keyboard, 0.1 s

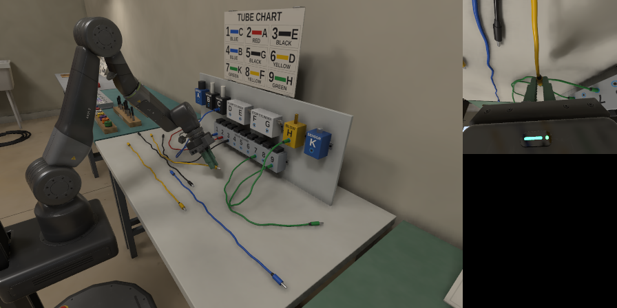R -64 484 868, 50 82 -28, 48 1 88, 11. Base. Camera 1422, 1 45 89, 100 -1 0

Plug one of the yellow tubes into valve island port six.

> d9 r5 w10 q4 x11
